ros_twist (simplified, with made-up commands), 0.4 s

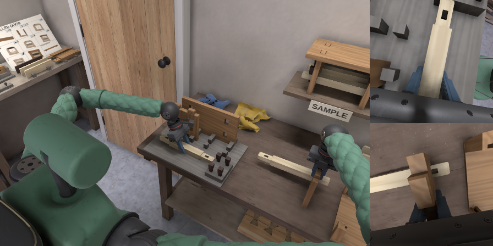R 743 -551 122, 0 -1 -100, 0 -100 1, 20. L 662 20 28, -1 -42 -91, -100 1 0, 36. Base. Camera -152 -512 989, 64 42 -64, 55 -84 0

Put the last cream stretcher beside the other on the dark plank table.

right_twist: {linear: {x: 0.000, y: 0.000, z: 0.000}, angular: {x: 0.00, y: 0.00, z: 0.00}}
right_gripper: {position: 0.000}
left_twist: {linear: {x: 0.001, y: 0.003, z: 0.037}, angular: {x: 0.00, y: 0.00, z: 0.00}}
left_gripper: {position: 0.000}
cmd_vel: {linear: {x: 0.000, y: 0.000}, angular: {z: 0.000}}
